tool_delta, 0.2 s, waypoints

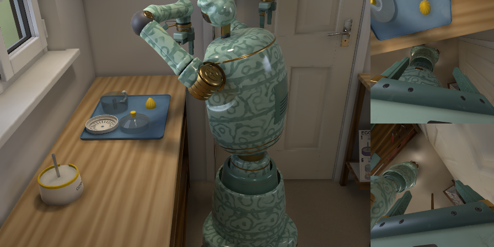R 385 547 1954, 0 100 0, 47 0 88, 110. L -27 592 1666, 0 100 0, 47 0 88, 110. Base. Camera 1651, -2 49 87, 100 5 0

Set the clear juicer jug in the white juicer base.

R500500500 L509495504500500499500 B500500500
